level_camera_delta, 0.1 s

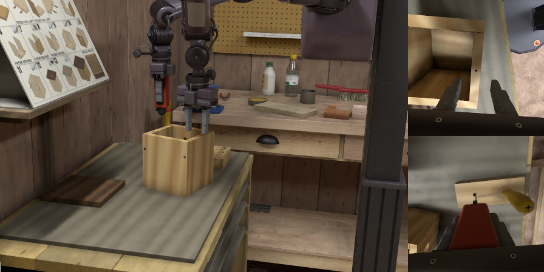R -136 361 1854, 1 100 1, 22 -1 98, 42. L -11 391 1546, 0 100 2, 85 1 -53, 45. Base. Camera 595, 1 26 97, 100 -2 0

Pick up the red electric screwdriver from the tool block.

R528478493499500500490 L500500500500500500500 B500500500
